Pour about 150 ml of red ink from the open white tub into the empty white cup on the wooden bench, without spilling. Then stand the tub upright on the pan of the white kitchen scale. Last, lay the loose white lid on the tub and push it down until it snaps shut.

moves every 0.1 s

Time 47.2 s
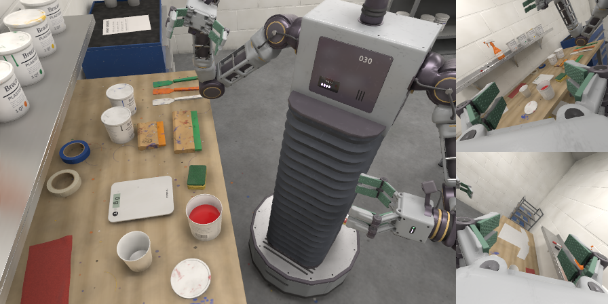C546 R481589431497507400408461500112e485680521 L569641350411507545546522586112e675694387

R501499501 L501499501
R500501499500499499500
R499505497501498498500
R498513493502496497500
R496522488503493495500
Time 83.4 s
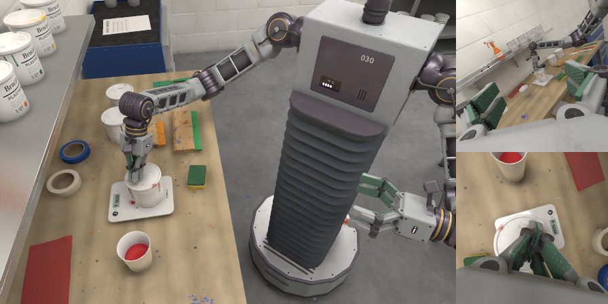C546 R427693411486594468408499539000e480677511 L570641350411506545546522586112e675693387

hold
hold
R501522500
R501519500
R501513500
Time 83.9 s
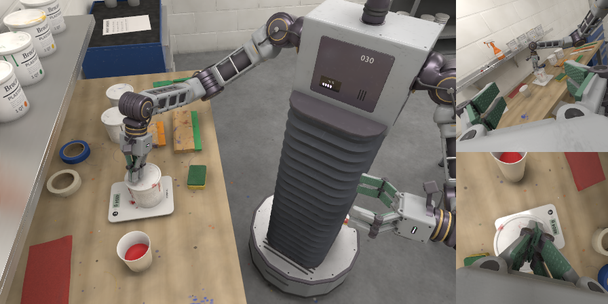C546 R427693411486594469408500539000e480677511 L569641350411507545546522586112e675694387

R501505501
R503494504e502502501
R505484508498500500540
R508474516497500501540
R512470524496500502540
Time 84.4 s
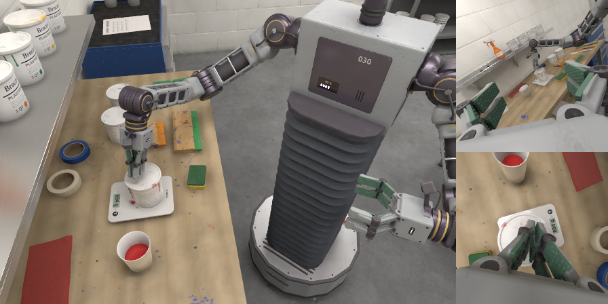C546 R428689413487594467408501539004e481677515 L568642349411507545546522586112e675694387

R515471532495500502540e506501528
R516474535495499502540e511504529
R515478532495499502540
R512481527496500502540
R509487519497500501540
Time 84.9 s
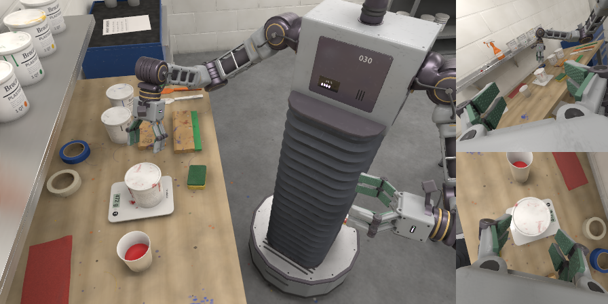C546 R435676431482589458408500539091e486678530 L569641350411507545546522586112e675693387

R506491512
R504496506
R502498502500500500500
hold
R501498501
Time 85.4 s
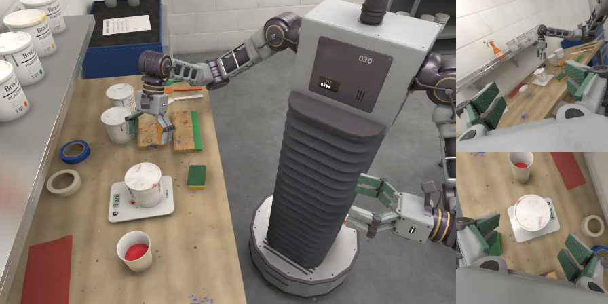C546 R437674434482588457408500539112e488679532 L569641350411507545546522586112e675693387

hold
hold
hold
hold
hold
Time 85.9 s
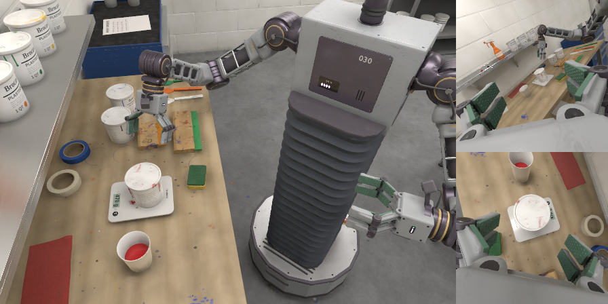C546 R437674434482588457408500539112e488678532 L569641350411507545546522586112e675693387

hold
hold
hold
hold
hold
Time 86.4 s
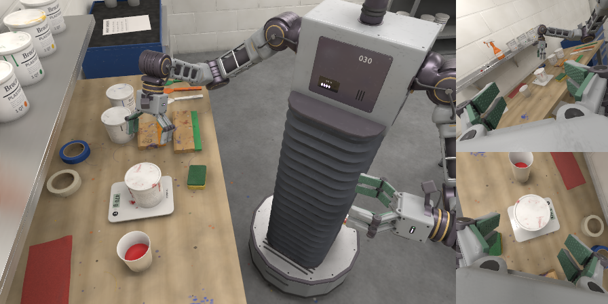C546 R437674434482588457408500539112e488678532 L569641350411507545546522586112e675693387

hold
hold
hold
hold
hold
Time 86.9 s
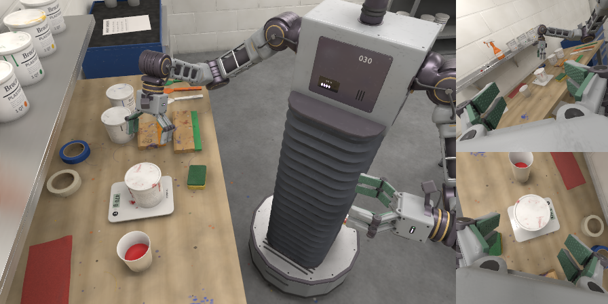C546 R437674434482588457408500539112e488678532 L569641350411507545546522586112e675693387

done
